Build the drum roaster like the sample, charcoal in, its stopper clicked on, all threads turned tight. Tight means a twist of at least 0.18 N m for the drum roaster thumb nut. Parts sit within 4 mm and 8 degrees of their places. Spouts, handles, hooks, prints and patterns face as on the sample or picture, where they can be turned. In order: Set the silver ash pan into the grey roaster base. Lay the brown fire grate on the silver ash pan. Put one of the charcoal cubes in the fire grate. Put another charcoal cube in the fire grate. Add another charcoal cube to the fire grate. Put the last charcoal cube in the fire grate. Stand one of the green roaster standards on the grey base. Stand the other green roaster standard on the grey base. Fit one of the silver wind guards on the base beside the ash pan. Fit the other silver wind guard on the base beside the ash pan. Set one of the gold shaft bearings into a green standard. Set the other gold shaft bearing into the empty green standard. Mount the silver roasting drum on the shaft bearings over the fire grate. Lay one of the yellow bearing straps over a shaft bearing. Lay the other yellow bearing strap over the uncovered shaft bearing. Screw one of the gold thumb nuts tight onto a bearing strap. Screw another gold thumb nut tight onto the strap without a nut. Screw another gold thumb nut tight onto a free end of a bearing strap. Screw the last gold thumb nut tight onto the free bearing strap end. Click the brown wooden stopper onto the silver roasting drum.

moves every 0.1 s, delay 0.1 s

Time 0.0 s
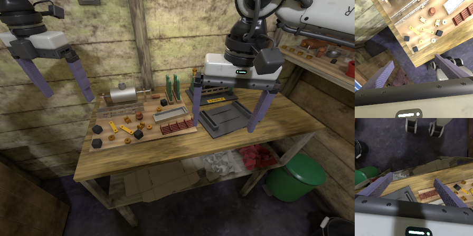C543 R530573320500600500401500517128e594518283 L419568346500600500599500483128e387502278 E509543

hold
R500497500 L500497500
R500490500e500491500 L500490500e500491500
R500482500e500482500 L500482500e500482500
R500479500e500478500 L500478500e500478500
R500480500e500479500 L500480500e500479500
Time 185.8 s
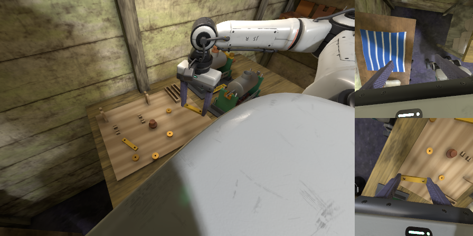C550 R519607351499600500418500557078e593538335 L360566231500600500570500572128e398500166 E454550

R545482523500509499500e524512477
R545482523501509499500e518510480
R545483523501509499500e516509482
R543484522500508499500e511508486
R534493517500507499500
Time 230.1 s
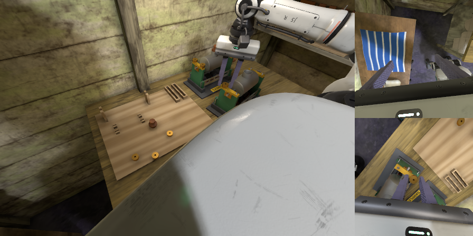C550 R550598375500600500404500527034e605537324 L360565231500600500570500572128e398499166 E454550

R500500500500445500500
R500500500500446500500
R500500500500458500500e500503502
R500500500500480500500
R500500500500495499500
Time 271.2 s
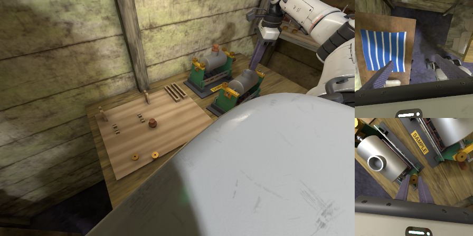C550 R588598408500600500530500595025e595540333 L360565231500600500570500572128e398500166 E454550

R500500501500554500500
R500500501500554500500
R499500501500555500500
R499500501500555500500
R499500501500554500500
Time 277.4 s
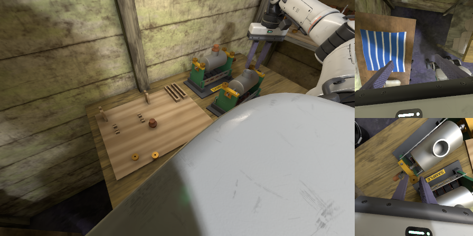C550 R588598408500600500401500511034e594541334 L360565231500600500570500572128e398500166 E454550

R500500500
R500500500500504500500
R500500500500523500500
R500500500500543500500
R500500500500553500500
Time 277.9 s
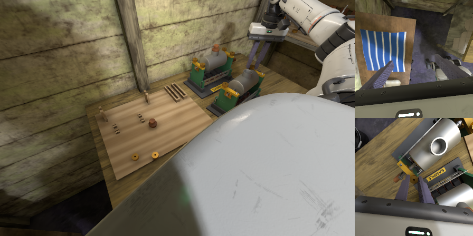C550 R588598408500600500403500525025e594541334 L360565231500600500570500572128e398500166 E454550

R500500500500555500500
R500500500500554500500
R500500500500554500500
R499500500500555500500
R499500500500555500500
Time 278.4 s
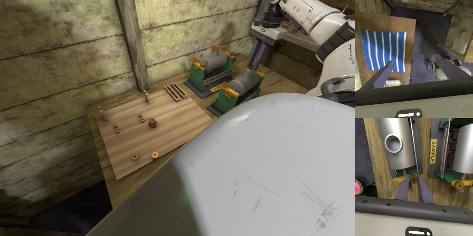C550 R588598408500600500470500595025e595541333 L360565231500600500570500572128e398500166 E454550

R499499500500554500500
R499499500500554500500
R499499500500555500500
R499499501500555501500
R500499501500554501500
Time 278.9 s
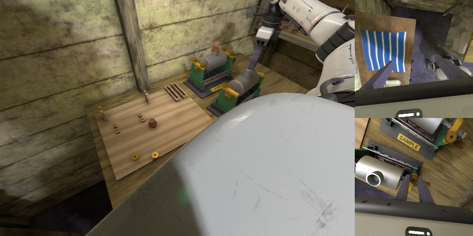C550 R588598408500600500566500575025e595541333 L360565231500600500570500572128e398500166 E454550

R499499501500554500500
R499499500500555500500
R499499500500555500500
R500499501500554500500
R500499501500554500500
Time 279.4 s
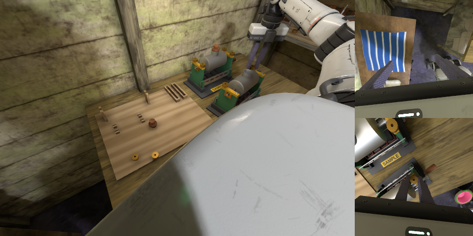C550 R588598407500600500598500482025e594541334 L360565231500600500570500572128e398500166 E454550

R500499500500555500500
R499499500501555499500
R500499500500555499500
R500499500500554500500
R500499500500554500500
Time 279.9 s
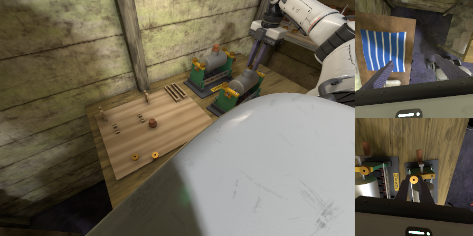C550 R588598408500600500535500406025e594541334 L360565231500600500570500572128e398500166 E454550

R500499500500555500500
R500499500500555500500
R500499500500555500500
R500499500500554500500
R500499500500551500500
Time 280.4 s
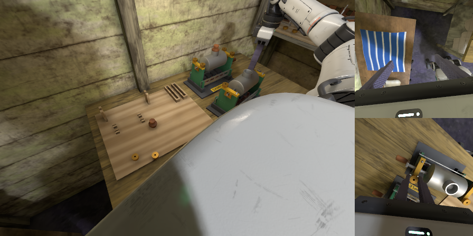C550 R588598408500600500438500422025e594541334 L360565231500600500570500572128e398500166 E454550

R500499500500532500500
R500499499500511500500
hold
hold
hold
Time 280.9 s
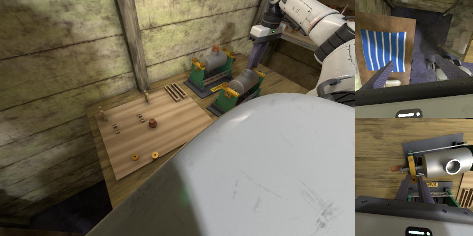C550 R588598408500600500408500460025e594541333 L360565231500600500570500572128e398500166 E454550

hold
R500498499
hold
hold
R500498499500500500510
R500498499500500500509
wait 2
R500500500500488500500
R500501500500466500500
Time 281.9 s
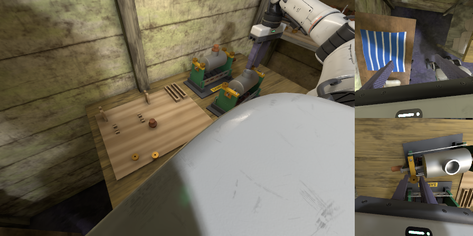C550 R588597408500600500408500460034e595541333 L360565231500600500570500572128e398500166 E454550

R500500500500451500500
R500500500500446500500
R500500500500445500500
R500500500500446500500
R500500500500446500500
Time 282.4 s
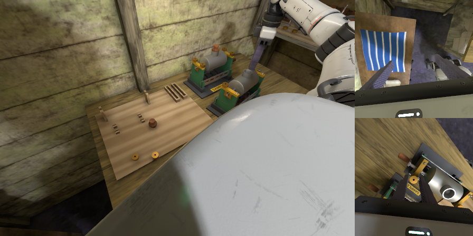C550 R588598408500600500470500405034e595541333 L360565231500600500570500572128e398500166 E454550

R500500500500445500500
R500500500500445500500
R500500500500446500500
R500500500501446500500
R500500500501445500500
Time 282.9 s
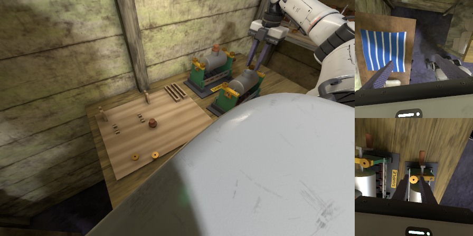C550 R588598407500600500566500425034e594541334 L360565231500600500570500572128e398500166 E454550

R500500500500445500500
R500500500499446500500
R500500501500446500500
R500500501500445501500
R500500500500445500500
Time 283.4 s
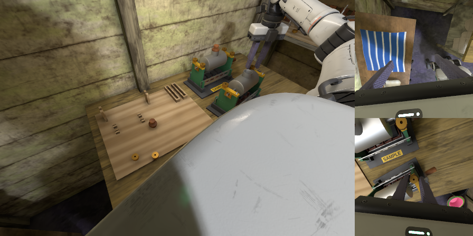C550 R588598407500600500598500517034e595541333 L360565231500600500570500572128e398500166 E454550

R500500500500446500500
R500500500500446500500
R500500500500445500500
R500501500500445500500
R500500500500446500500
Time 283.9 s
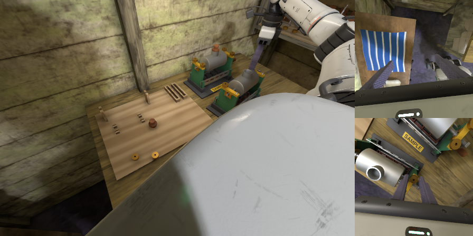C550 R588598408500600500535500594034e594541334 L360565231500600500570500572128e398500166 E454550

R500500500500446501500
R500500500500446500500
R500500499500445500500
R500500499500445500500
R500500500500446500500
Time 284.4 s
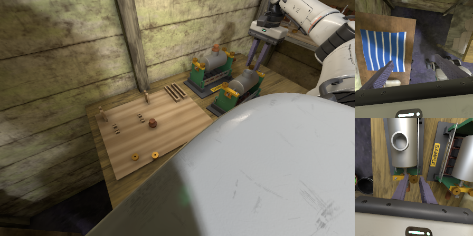C550 R588598408500600500438500579034e595541333 L360565231500600500570500572128e398500166 E454550

R500500500500446500500
R500500500500458500500
R500500500500479500500
R500500500
hold
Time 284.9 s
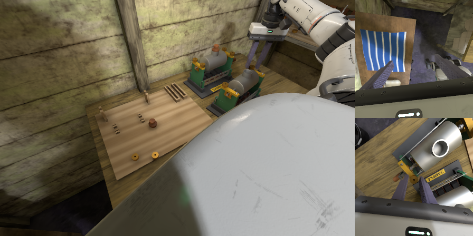C550 R588598408500600500401500511034e595541333 L360565231500600500570500572128e398500166 E454550

R500500500500501500485
hold
hold
hold
hold
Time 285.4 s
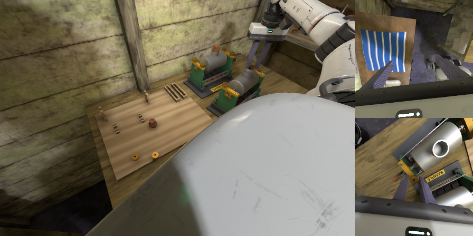C550 R588598407500600500401500511025e595541333 L360565231500600500570500572128e398500166 E454550

hold
R500500500500512500500
R500500500500533500500
R500500500500548500500
R500500500500553500500
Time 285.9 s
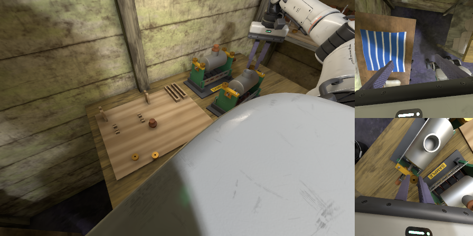C550 R588598408500600500409500542024e595541333 L360565231500600500570500572128e398500166 E454550

R500500500500553500500
R500500500500553500500
R501500500500553500500
R501500500499553500500
R500500500499554500500
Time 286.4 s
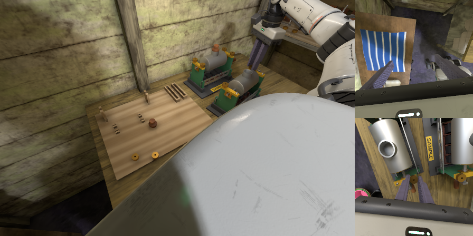C550 R588598408499600500487500599024e595541333 L360565231500600500570500572128e398500166 E454550

R500499499500554499500
R500499499500553500500
R500499499500553500500
R500499499499554500500
R500499499499553500500
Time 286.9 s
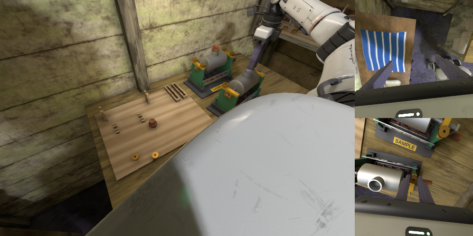C550 R588598408500600500577500564024e595541333 L360565231500600500570500572128e398500166 E454550

R500499499500553500500
R500499499500554500500
R500499499500554500500
R500499500500553500500
R500499500500553500500
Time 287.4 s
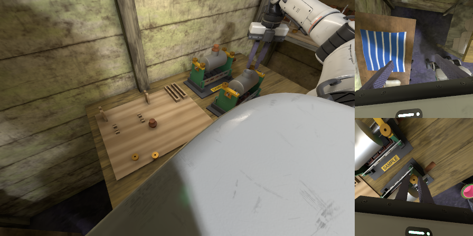C550 R588598407500600500595500469024e595541333 L360565231500600500570500572128e398500166 E454550

R500499500500553500500
R500499499500553500500
R500499499500554500500
R500499500500554500500
R500499500500553500500
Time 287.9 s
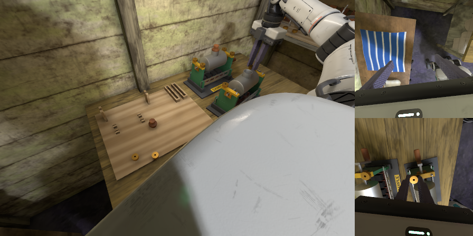C550 R588598408500600500525500403024e595541333 L360565231500600500570500572128e398500166 E454550

R500499500500553500500
R500499500500553500500
R500499500500553500500
R500499500500554500500
R499499499500542500500
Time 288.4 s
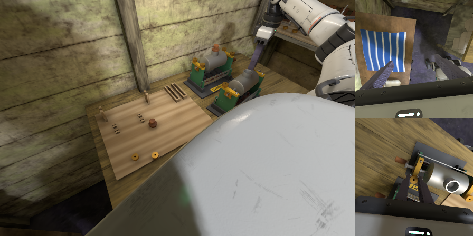C550 R588598408500600500432500426024e595541333 L360565231500600500570500572128e398500166 E454550

R500499499500521500500
hold
hold
R500499500500501500510
R500499500500501500508
hold
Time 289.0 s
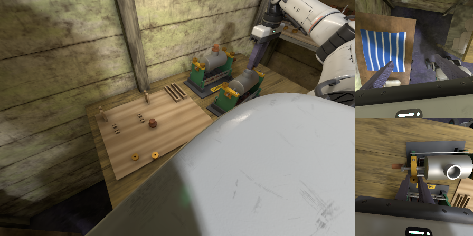C550 R588598408500600500414500448025e595541333 L360565231500600500570500572128e398500166 E454550

hold
R500500499500497500500
R500501500500479500500
R500500500500459500500
R499500500500450500500
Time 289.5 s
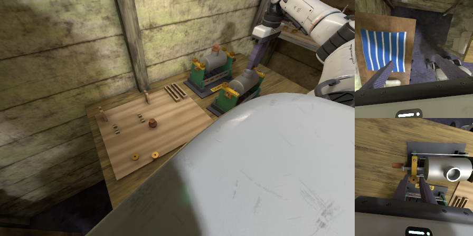C550 R588598408500600500422500438033e595541333 L360565231500600500570500572128e398500166 E454550

R500500500500452500500
R500500500500470500500
R500500500500489500500
hold
R500500500500501500481
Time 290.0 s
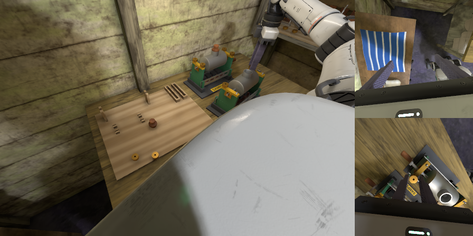C550 R588598407500600500475500403033e595541333 L360565231500600500570500572128e398500166 E454550

hold
hold
hold
hold
hold
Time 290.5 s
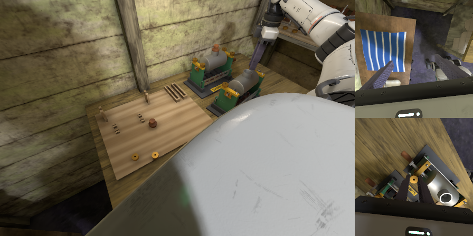C550 R588598408500600500475500403024e595541333 L360565231500600500570500572128e398500166 E454550

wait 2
R500500500500501500500
R500500500500508500500
R500500500500516500500
R500500500500521500500
R500500500500522500500
R500500500499522500500
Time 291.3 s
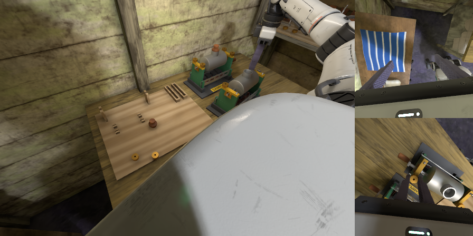C550 R588598408500600501455500411024e595541333 L360565231500600500570500572128e398500166 E454550

R501500499499521500500
R500500499500514500500
hold
hold
hold
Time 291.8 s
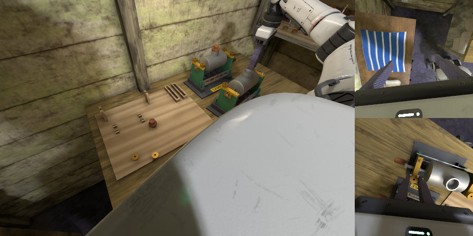C550 R588598408500600501436500423025e595541333 L360565231500600500570500572128e398500166 E454550

R500500500499501500510
hold
hold
hold
hold
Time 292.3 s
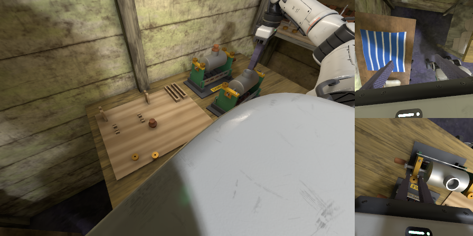C550 R588598408500600500435500424028e594542334 L360565231500600500570500572128e398500166 E454550

hold
R500493499
R500479499
R497467497501498500500e497497503
R492461493500495500500e498495503
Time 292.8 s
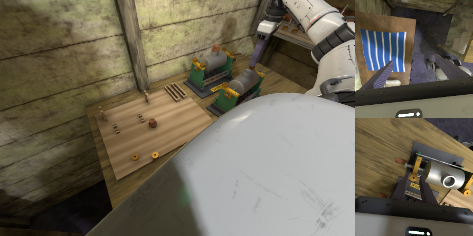C550 R588591407499600500435500424035e593542334 L360565231500600500570500572128e398500166 E454550

R485467486500491500507e504492497
R476482480500485500500
R472496474500482499500
R470503472500481500500e520477482
R469506472499481501500e514483484
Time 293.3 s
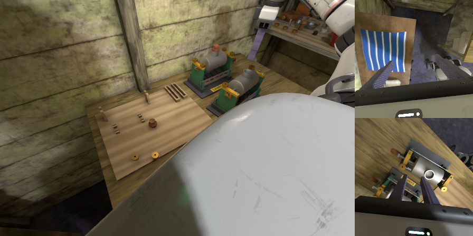C550 R577580398501600501456501410042e599535330 L360565231500600500570500572128e398500166 E454550

R468508473499482502500
R469510473499482501500
R469510473499481501500
R469510473499481501500
R470509473499481501500
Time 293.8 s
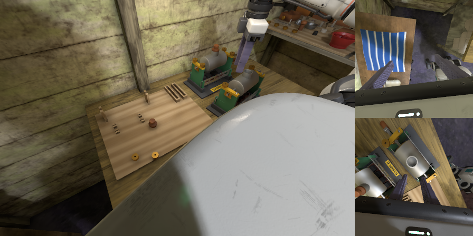C550 R560585383500600500489500401042e604528323 L360565231500600500570500572128e398500166 E454550

R470509473499482500500
R470509473500482501500
R470509474500481501500
R470509474499481500500
R469509474499482500500
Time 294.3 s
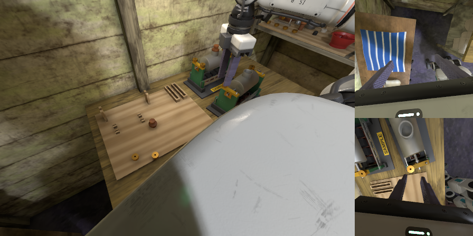C550 R543590368500600501525501403042e604528323 L360565231500600500570500572128e398500166 E454550

R469509474500482501500
R470509474500482501500
R471509473499482500500
R470509473499481500500
R470509474500481500500
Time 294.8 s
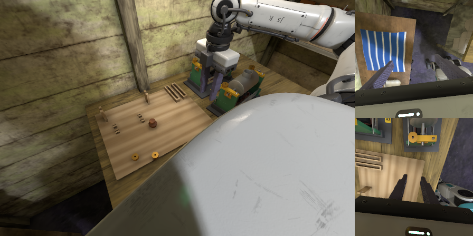C550 R527595354500600500557500417042e599536330 L360565231500600500570500572128e398500166 E454550

R470509474500482501500
R470509474500482501500
R470509474500482500500e470526516
R470509474500482500500e466524515
R470509473499481500500e465519514
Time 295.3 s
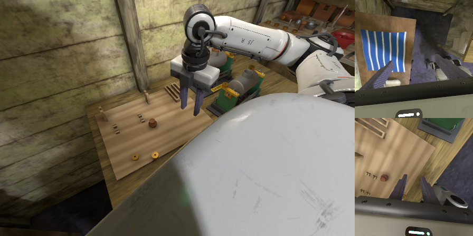C550 R510600339500600501581501442042e585550339 L360565231500600500570500572128e398500166 E454550

R470509473499481500500e465515512
R470510474500482500500e465508511
R470513473500482500500e465503510
R470516474500482501500e464505507
R470520474499482501500e465506505
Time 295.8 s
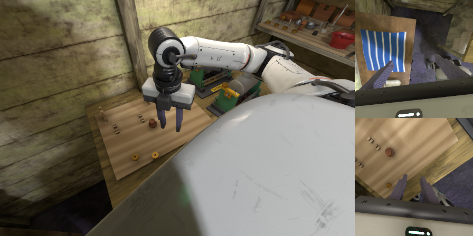C550 R494606325500600500597500474042e565557346 L360565231500600500570500572128e398500166 E454550

R472527475499483501500e467507502
R474534478500484501500
R481536484500488501500
R490531491500494500500
R496521496
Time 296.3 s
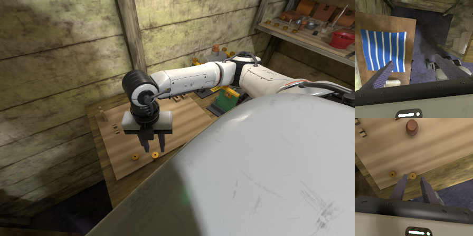C550 R481622314500600500600500502042e548564346 L360565231500600500570500572128e398500166 E454550

R499509499
R500502500500500501500
hold
hold
hold
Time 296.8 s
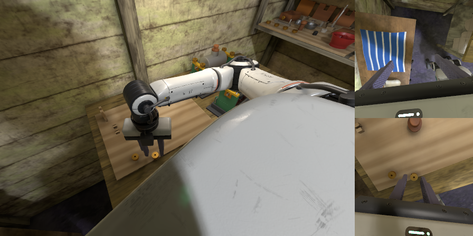C550 R480626313500600500600500502042e548566346 L360565231500600500570500572128e398500166 E454550

hold
hold
R500500501
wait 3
R500507500
R500513500
R500514499
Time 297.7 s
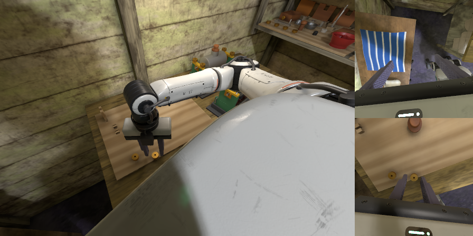C550 R480627313500600500600500502042e548567345 L360565231500600500570500572128e398500166 E454550

R500512499
R500508500
hold
hold
R500499500500500500478
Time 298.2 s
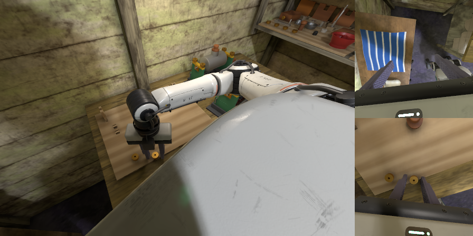C550 R480633313500600500600500502042e548569345 L360565231500600500570500572128e398500166 E454550

hold
R500500500
hold
hold
hold
hold
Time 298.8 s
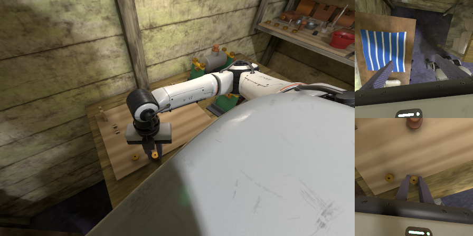C550 R480632313500600500600500502025e548569345 L360565231500600500570500572128e398500166 E454550

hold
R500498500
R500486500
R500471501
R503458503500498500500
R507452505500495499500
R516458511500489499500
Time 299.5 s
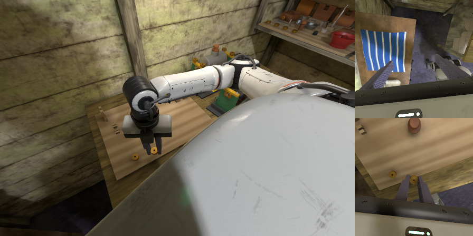C550 R481621314499600500600501503025e548564346 L360565231500600500570500572128e398500166 E454550

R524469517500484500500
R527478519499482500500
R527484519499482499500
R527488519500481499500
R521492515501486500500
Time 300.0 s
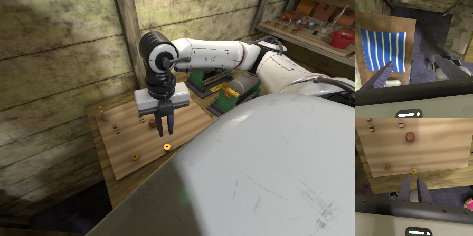C550 R492605322499600499595501531020e562554347 L360565231500600500570500572128e398500166 E454550

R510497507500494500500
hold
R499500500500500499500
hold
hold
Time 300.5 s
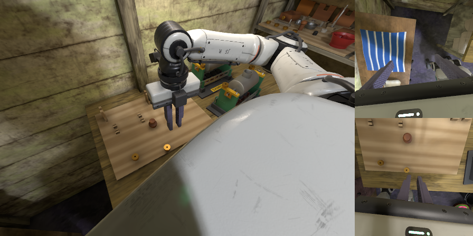C550 R498602326500600500590500543020e569551346 L360565231500600500570500572128e398500166 E454550

R499495499500497500522
R497492498500494500500
R494498496500489500500
R492507495500485500500
R491512495500484500500
